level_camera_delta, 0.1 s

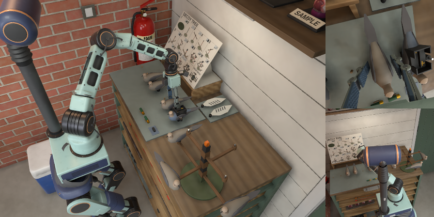R 61 1030 1051, 9 98 -17, 43 -19 -89, 63. Base. Camera 1092, 0 72 70, 100 0 0

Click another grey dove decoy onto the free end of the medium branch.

R500500500500500500460
